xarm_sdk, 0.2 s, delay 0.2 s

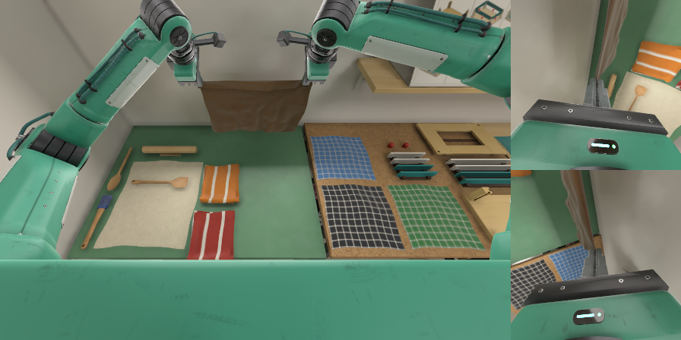R 686 -152 1178, 49 0 -87, 87 0 49, 3. L 682 172 1175, 48 0 -87, -87 0 -48, 3. Base. Head 0 55. Camera 130 1 1506, 57 0 -82, 0 -100 0
right.set_servo_cartesian([685.8, -152.2, 1178.2, 150.5, 0.0, 89.7])
right.set_gripper_position(21)
left.set_servo_cartesian([682.4, 172.0, 1175.2, -151.0, -0.2, -89.9])
left.set_gripper_position(20)
base.move(0.0, 0.0, 0.0)
head.move(0.0, 55.1)

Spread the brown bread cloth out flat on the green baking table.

right.set_servo_cartesian([686.3, -153.6, 1177.3, 150.4, 0.0, 89.7])
right.set_gripper_position(29)
left.set_servo_cartesian([683.9, 171.6, 1174.3, -151.0, -0.1, -89.8])
left.set_gripper_position(30)
base.move(-60.1, -69.5, 0.0)
